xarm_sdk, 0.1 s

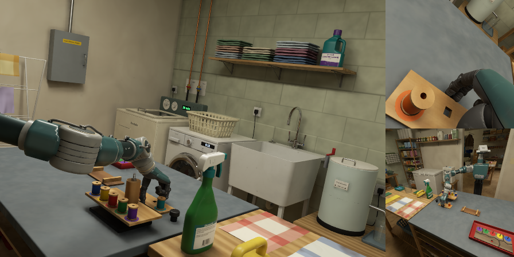R 690 -254 14, 1 -2 -100, 100 -3 1, 68, tips 14 3 125, 23 87 126, 6 86 125, -10 40 65, -21 39 59. Base. Camera -58 -1075 454, 73 67 -15, 68 -72 15
arm.set_servo_cartesian([689.9, -253.7, 14.2, 179.5, 1.1, 88.5])
arm.set_gripper_position(603)
arm.move_thumb(14.5, 3.2, 124.5)
arm.move_index(23.4, 86.7, 125.6)
arm.move_middle(6.0, 85.9, 125.0)
arm.move_ring(-9.5, 40.3, 65.1)
arm.move_little(-21.2, 38.9, 58.5)
base.move(0.0, 0.0, 0.0)

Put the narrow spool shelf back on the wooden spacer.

arm.set_servo_cartesian([689.6, -254.5, 9.2, 179.6, 1.3, 88.4])
arm.set_gripper_position(449)
arm.move_thumb(15.4, 23.2, 124.3)
arm.move_index(22.8, 78.6, 125.7)
arm.move_middle(6.0, 78.9, 124.1)
arm.move_ring(-9.5, 40.3, 62.1)
arm.move_little(-20.1, 38.8, 56.5)
base.move(0.1, 0.1, 0.0)
